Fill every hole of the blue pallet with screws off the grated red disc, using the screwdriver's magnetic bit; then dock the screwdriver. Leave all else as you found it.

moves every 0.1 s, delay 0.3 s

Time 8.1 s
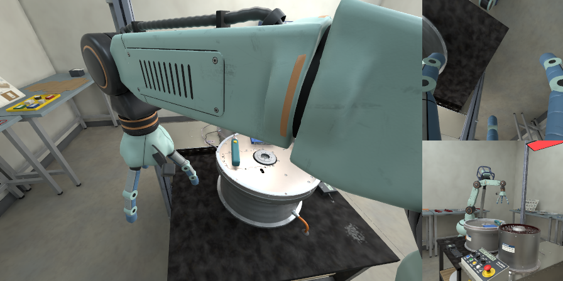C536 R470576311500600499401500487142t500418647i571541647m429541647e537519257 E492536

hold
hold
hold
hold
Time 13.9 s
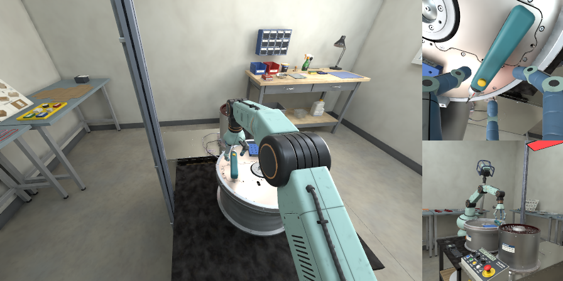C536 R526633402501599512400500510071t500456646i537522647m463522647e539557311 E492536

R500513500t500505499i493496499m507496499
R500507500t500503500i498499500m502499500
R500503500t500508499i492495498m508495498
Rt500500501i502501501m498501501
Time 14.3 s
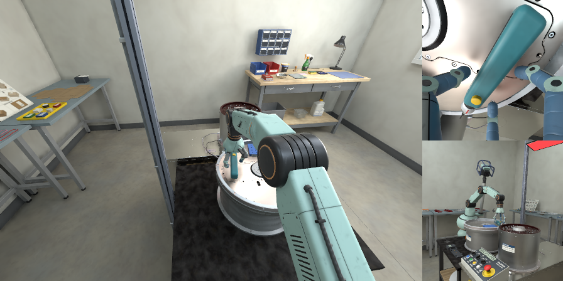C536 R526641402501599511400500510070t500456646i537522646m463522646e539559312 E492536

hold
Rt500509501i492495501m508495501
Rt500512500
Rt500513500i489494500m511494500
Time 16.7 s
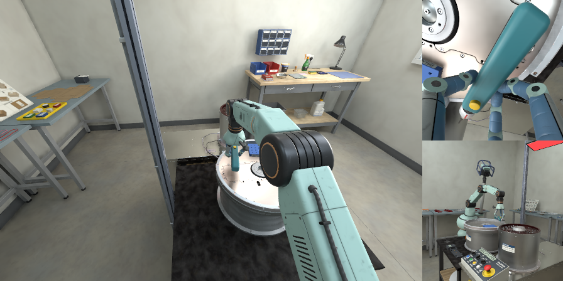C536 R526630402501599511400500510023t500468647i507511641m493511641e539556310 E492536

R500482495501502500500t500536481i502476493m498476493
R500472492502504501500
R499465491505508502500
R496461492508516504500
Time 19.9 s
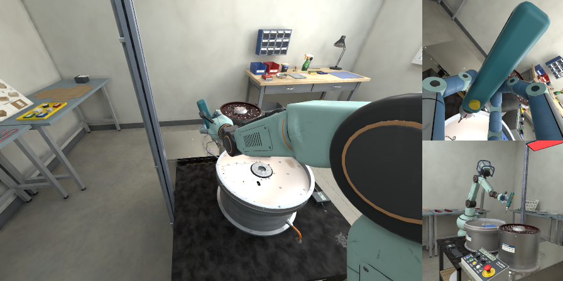C536 R501584398469522593592482535023t500467646i507511641m492511641e542523272 E492536

R500495496501500507500
hold
R500499500
hold
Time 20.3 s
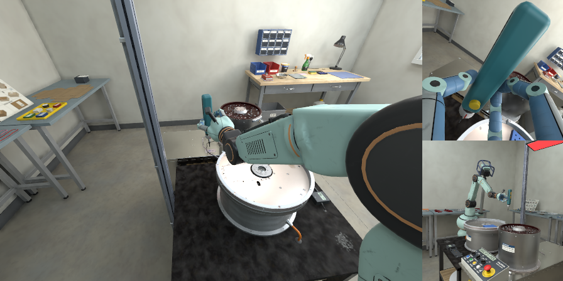C536 R500580394468514594595500533023t500467646i507511641m492511641e543521269 E492536

hold
E506506
E519519
E531530
E529528
hold
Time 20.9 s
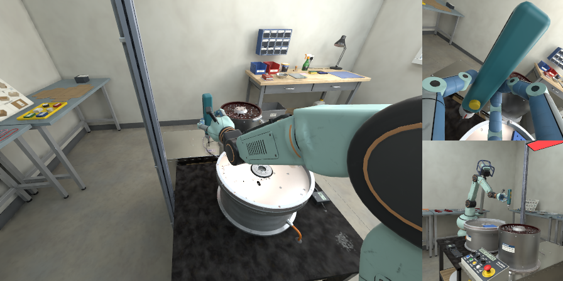C537 R502580394469514594595500532023t500467646i507511641m492511641e543521269 E493536

hold
hold
hold
hold
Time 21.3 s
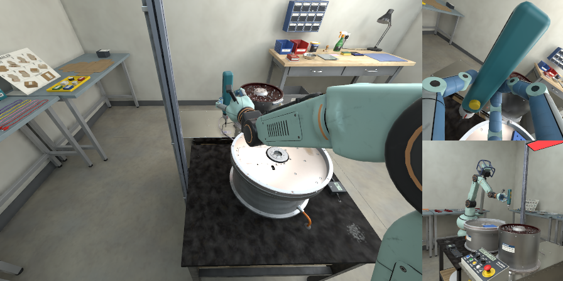C543 R521577394479514597598500521023t500467646i507511641m492511641e547519264 E499542

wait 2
B500499497
B500496491
B500491484
B500487476
B500483468
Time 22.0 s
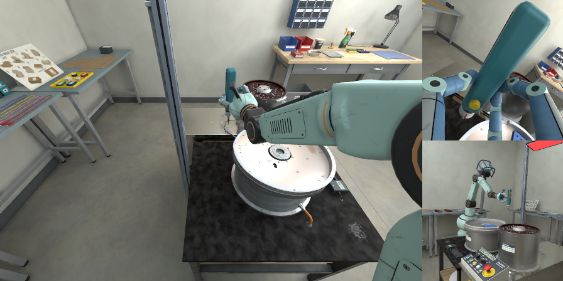C543 R521577394480514597598500521023t500467646i507511641m492511641e548519264 E499543

B499480460
B499476454
B499473448
B499471443
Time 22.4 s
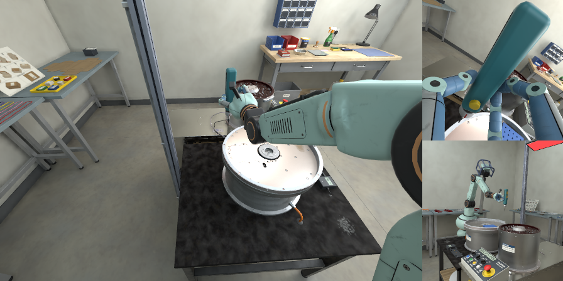C543 R521577394480514597598500521023t500467646i507511641m492511641e549519264 E499543

B499468438
B499466434
B498464431
B498463429
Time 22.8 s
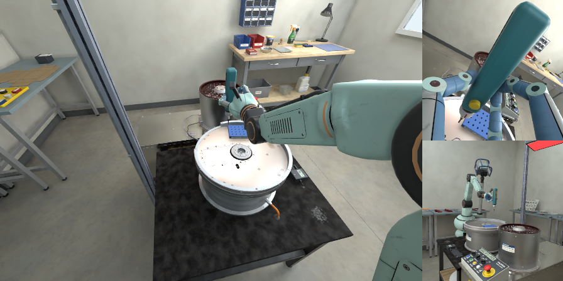C543 R521577394479514597598500521023t500467646i507511641m492511641e550519264 E499543

B498463427
R500499499500501500500 B498462426
B498462427
B498463428
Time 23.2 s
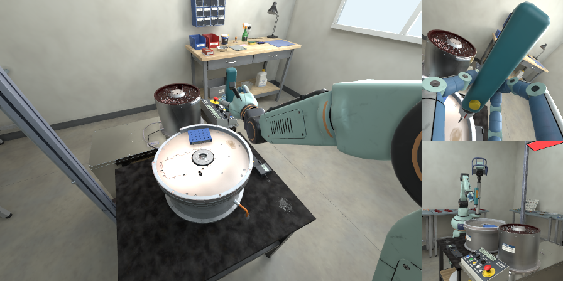C543 R521577394479514597598500521023t500467646i507511641m492511641e550519264 E499543

B498464430
B498466433
B499468436
B499470441
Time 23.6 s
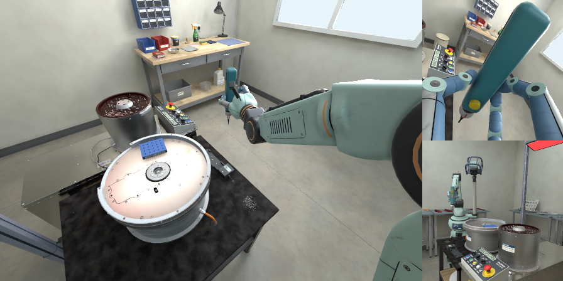C543 R521577394480514597598500520023t500467646i507511641m492511641e550519264 E499543

B499472446
B499475451
B499478457
B500481465
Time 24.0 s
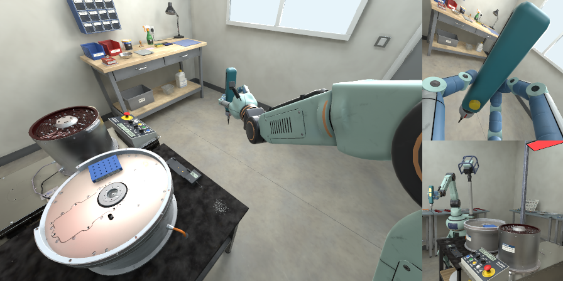C543 R521577394480514597598500520023t500467646i507511641m492511641e549519264 E499543

B500485472
B500489479
B500494487
B501498495
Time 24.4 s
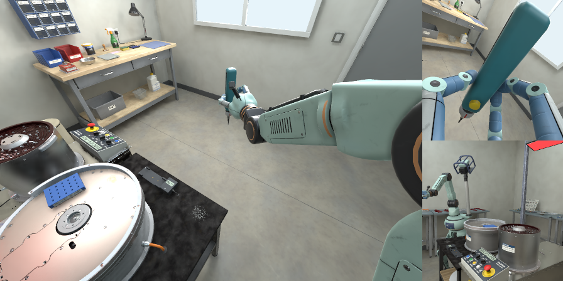C543 R521577394480514597598500520023t500467646i507511641m492511641e548519264 E499543

B505497498
B514493498
B525488497
B535483496
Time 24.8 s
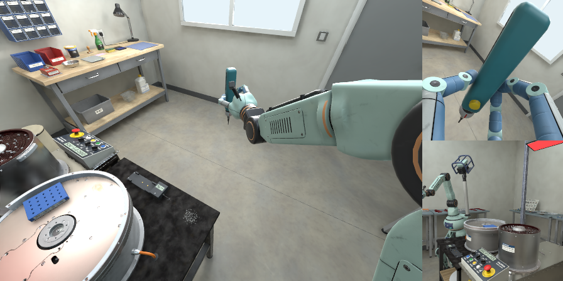C543 R521577394480514597598500520023t500467646i507511641m492511641e548519265 E499543

B543479494
B549476493
B555474493
B558472493
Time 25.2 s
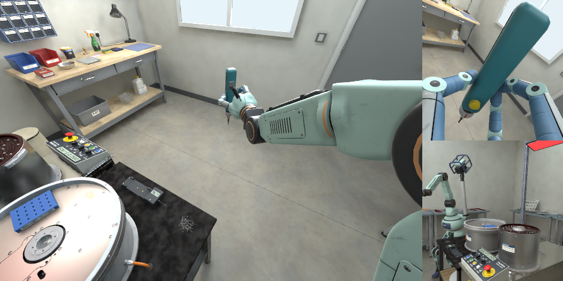C543 R521577394480514597598499520023t500467646i507511641m492511641e549519267 E499543

B559471492
B558471492
B556473493
B552475493
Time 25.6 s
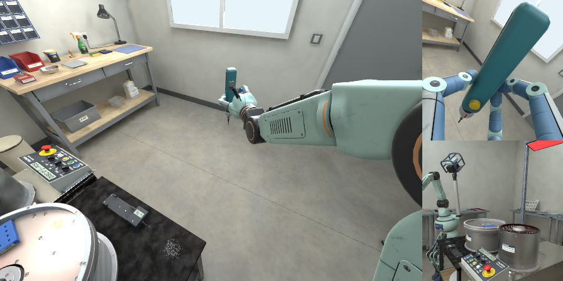C543 R521577394480514597598500520023t500467646i507511641m492511641e549519267 E499543

B547477494
B540480495
B531485496
B522490497
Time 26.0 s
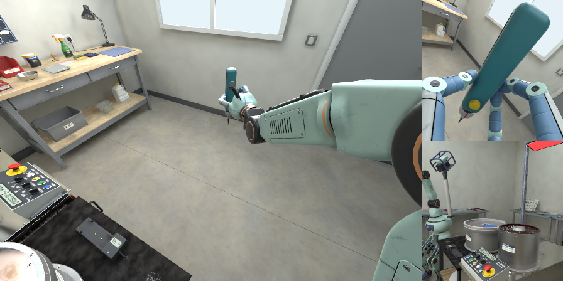C543 R521578393480514597598500520023t500467646i507511641m492511641e549519266 E499543

B512494498
B505498500
B504499504
B508499509
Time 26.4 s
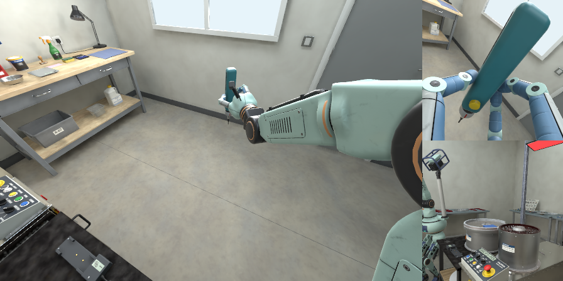C543 R521578393480514597598500520023t500467646i507511641m492511641e547519264 E499543

B515497515
B521496520
B526495525
B530495529
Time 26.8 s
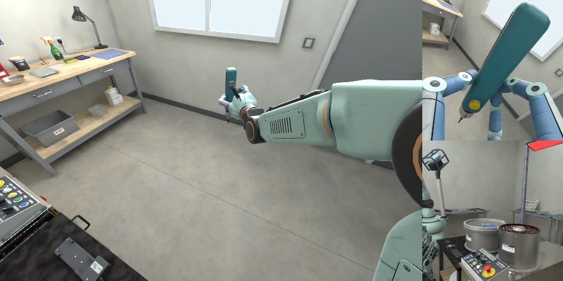C543 R521577394480514597598500520023t500467646i507511641m492511641e548519266 E499543

B534494534
B539494539
B543493543
B548492547
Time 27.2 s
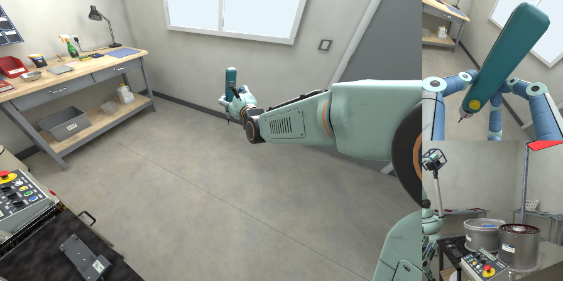C543 R521577394480514597598500520023t500467646i507511641m492511641e547519266 E499543

B552492551
B555492555
B557492558
B560491561
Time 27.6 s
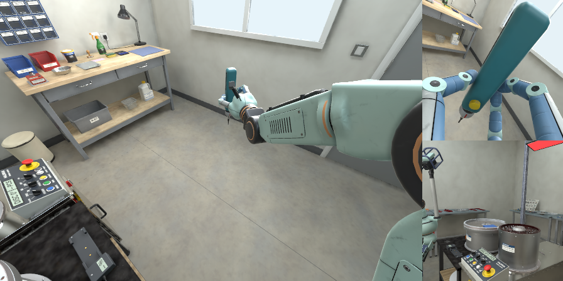C543 R521577394480514597598500520023t500467646i507511641m492511641e547519267 E499543

B564491564
B566491565
B569491568
B571491570
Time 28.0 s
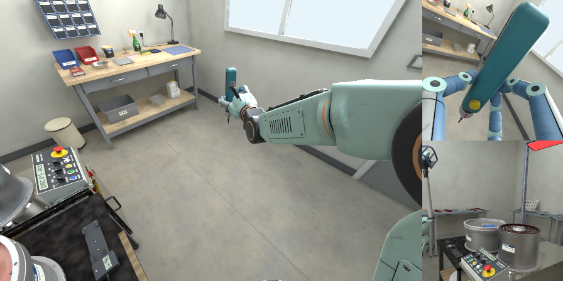C543 R521577394480514597598500520023t500467646i507511641m492511641e547519268 E499543

B571490571
B572490572
B573490572
B573491573
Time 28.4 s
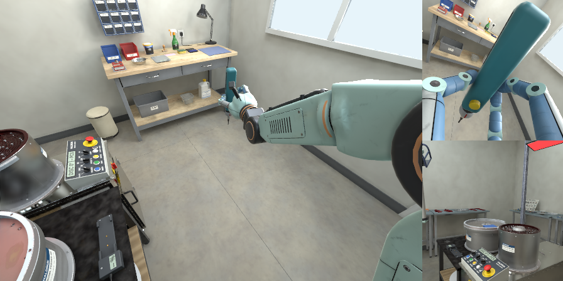C543 R521577394480514597598500520023t500467646i507511641m492511641e547519268 E499543

B574491574
B572490572
B572490571
B571490571
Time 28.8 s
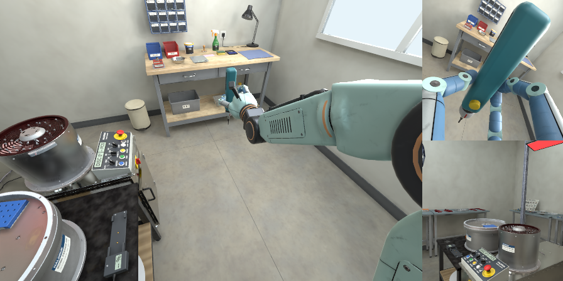C543 R521577394480514597598500520023t500467646i507511641m492511641e547519268 E499543

B569491569
B568491567
B565491564
B562491562
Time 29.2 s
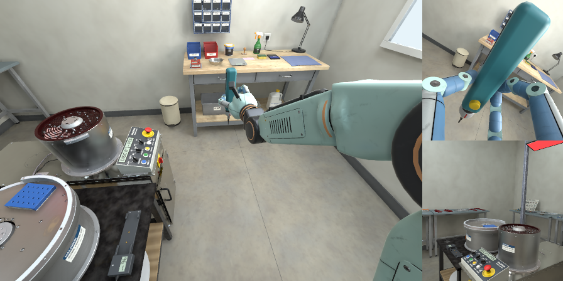C543 R521577394480514597598500520023t500467646i507511641m492511641e547519268 E499543

B559491560
B555492556
B553492552
B549493548
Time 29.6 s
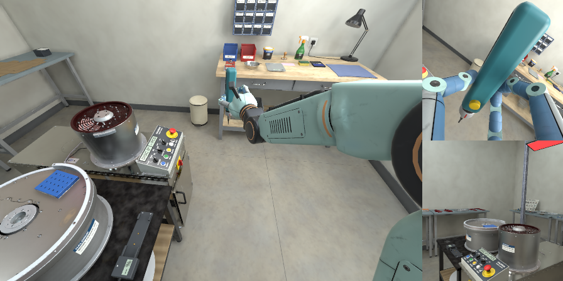C543 R521577394480514597598500520023t500467646i507511641m492511641e547519267 E499543

B544493544
B540493540
B536494536
B531495532
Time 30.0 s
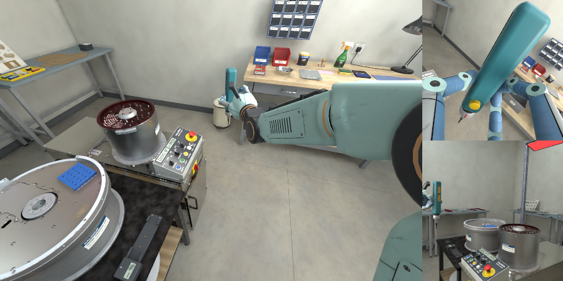C543 R521578393480514597598500520023t500467646i507511641m492511641e547519266 E499543

B526495527
B521496521
B516497516
B512498511
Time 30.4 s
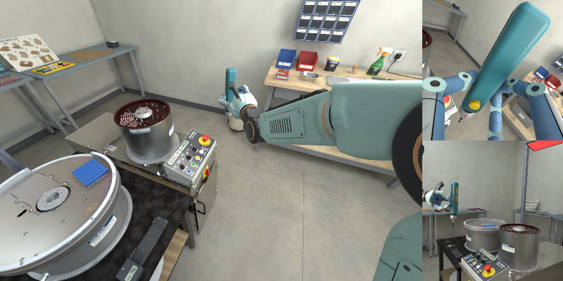C543 R521578393480514597598500520023t500467646i507511641m492511641e547519265 E499543

B506499506
hold
hold
hold
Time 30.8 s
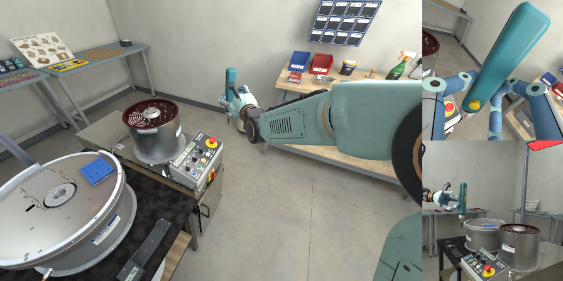C543 R521577394480514597598500520023t500467646i507511641m492511641e547519264 E499543

hold
hold
hold
hold
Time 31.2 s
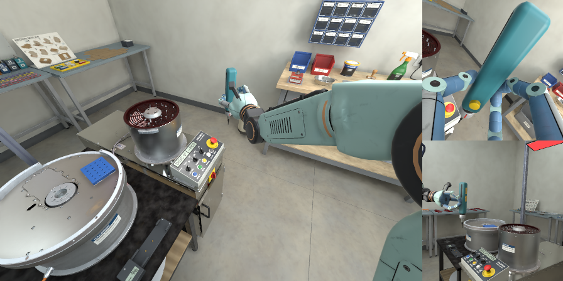C543 R521577394480514597598500520023t500467646i507511641m492511641e547519264 E499543

B501500502
B503498507
B507495516
B511492526
B515490534
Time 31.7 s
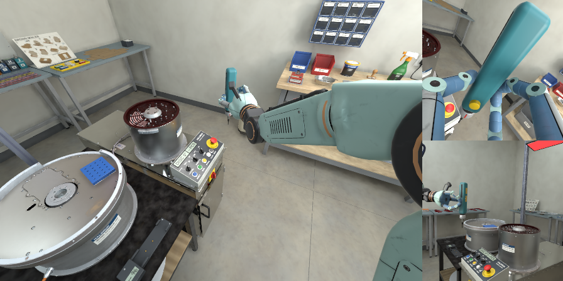C543 R521577394480514597598500520023t500467646i507511641m492511641e548519264 E499543

B519488543
B523486550
B526484557
B529482563
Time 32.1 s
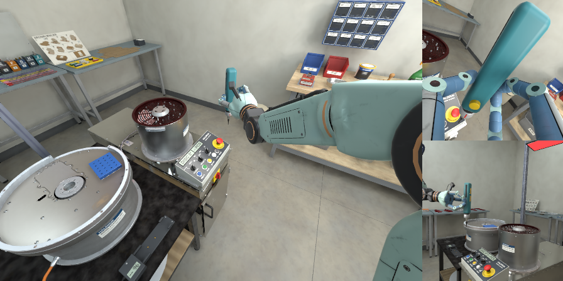C543 R521577394480514597598500520023t500467646i507511641m492511641e548519265 E499543

B531481568
B533480573
B535479577
B536478580
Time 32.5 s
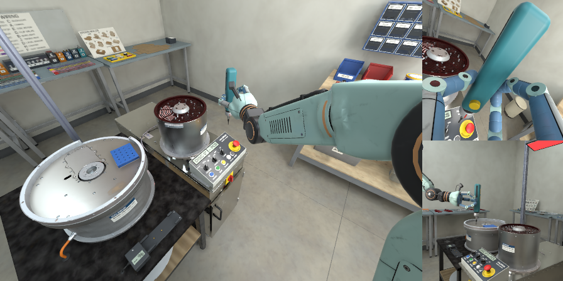C543 R521577394480514597598500520023t500467646i507511641m492511641e548519266 E499543

B536479580
B537479581
B537478581
B536478579
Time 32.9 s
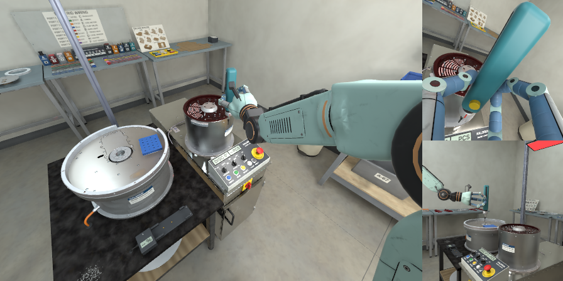C543 R521577394480514597598500520023t500467646i507511641m492511641e547519266 E499543

B535479576
B533480573
B530482567
B528483563
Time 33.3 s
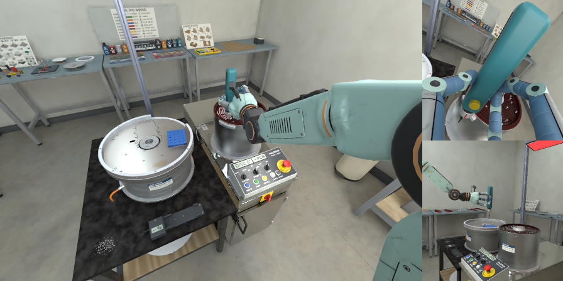C543 R521577394480514597598500520023t500467646i507511641m492511641e547519266 E499543

B526484556
B522486548
B518489540
B514491532
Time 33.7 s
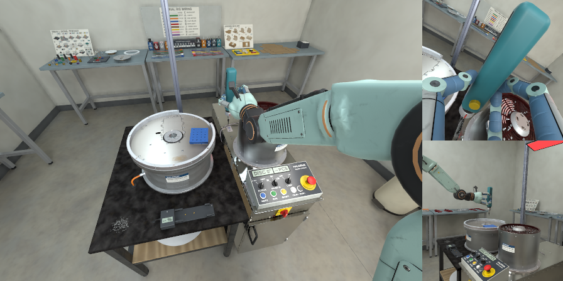C543 R521577394480514597598500520023t500467646i507511641m492511641e548519265 E499543

B510493524
B506496515
hold
hold
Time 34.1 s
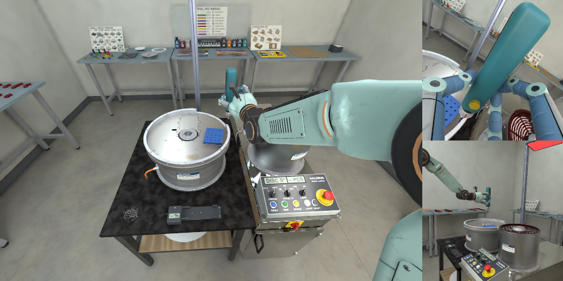C543 R521577394480514597598500520023t500467646i507511641m492511641e547519264 E499543

hold
hold
hold
hold
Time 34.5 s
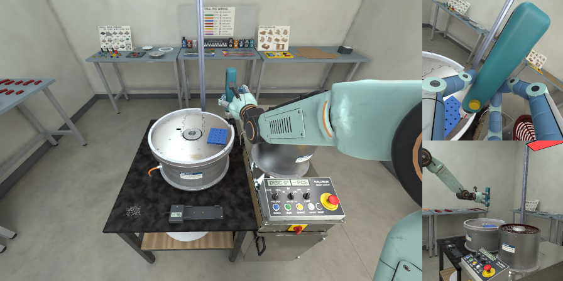C543 R521577394480514597598500520023t500467646i507511641m492511641e548519264 E499543

hold
R494499498500499500500
R486499497500497501500
R474499494501495501500
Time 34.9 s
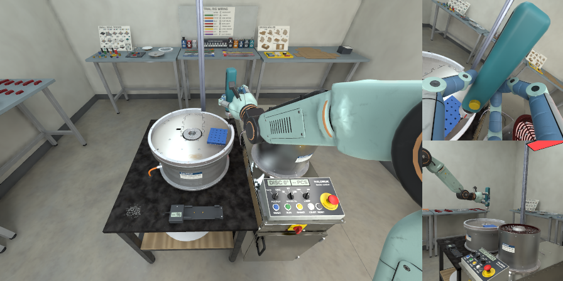C543 R521577394480514597598500520023t500467646i507511641m492511641e547519264 E499543

R463499492501493501500
R459499492500492501500
R460498493500493501500
R469498494500494500500
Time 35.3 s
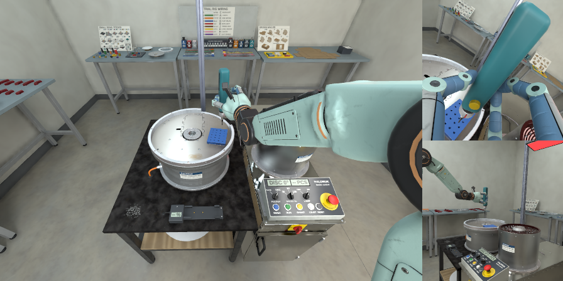C543 R510577391473513596596500527023t500467646i507511641m492511641e546519264 E499543

R480499495500496500500
R492499498
R498499499
R500499500500499500500
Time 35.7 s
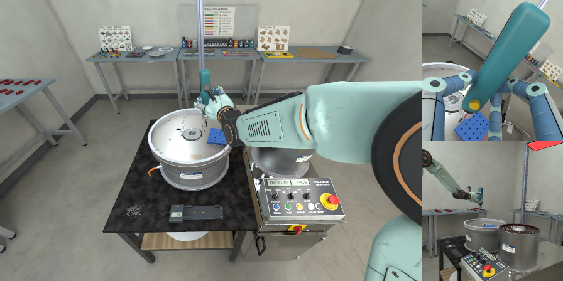C543 R497577389466513593594501535023t500467646i507511641m492511641e544519265 E499543

hold
hold
R506498500500501500500
R514496500500503500500
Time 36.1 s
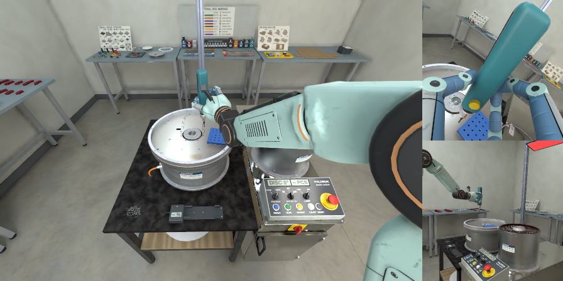C543 R496577389465513593593501536023t500467646i507511641m492511641e543519265 E499543

R525493500501505500500
R534490500501506500500
R543489500500507500500
R547487501500508500500
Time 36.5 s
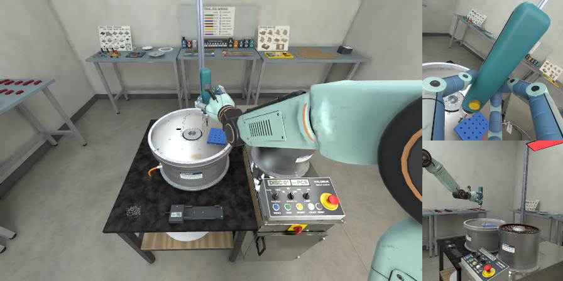C543 R502575389468512594595500532023t500467646i507511641m492511641e545518263 E499543

R548487501500509500500
R549487501500510500500
R549487501501510500500
R548487501501510500500
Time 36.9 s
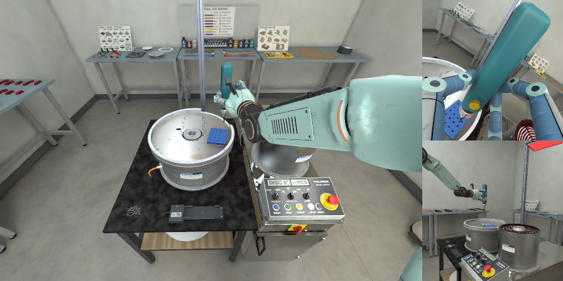C543 R522570389479512597598500521023t500467646i507511641m492511641e549516257 E499543

R548487502500510500500
R549486502500510500500
R549487501500510500500
R548487501500510500500
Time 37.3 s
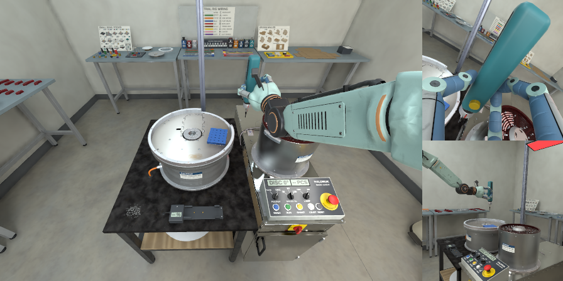C543 R543565390493512599600500507023t500467646i507511641m492511641e551515253 E499543

R548487502501509500500
R548487502501509500500
R544488501500509500500
R538489501500508500500
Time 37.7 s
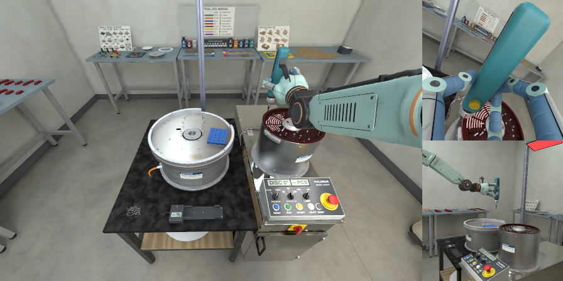C543 R565559390507511599600500493023t500467646i507511641m492511641e552514251 E499543

R528492501500506500500
R518495501500504500500
R509497500
hold
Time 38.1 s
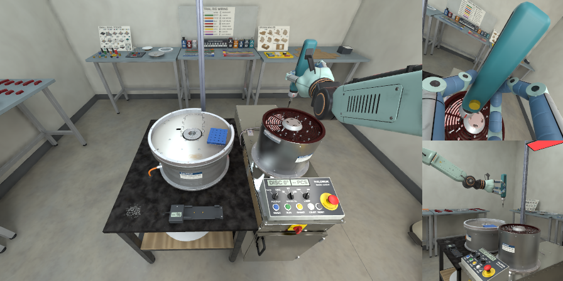C543 R582555391517512598598500482023t500467646i507511641m492511641e553514252 E499543

hold
hold
R501505503
R503512507500501500500
R506522513
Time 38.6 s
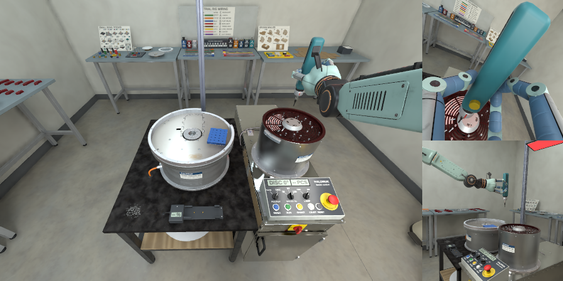C543 R584554391519511597598500481023t500467646i507511641m492511641e554514252 E499543

R508531519
R510539523500501500500
R511543523
R508543517
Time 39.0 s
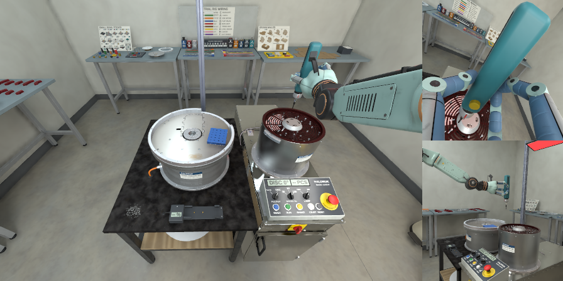C543 R586561395520512597598500480023t500467646i507511641m492511641e556517261 E499543

R505540510
R502529503
R500518500
R500508499
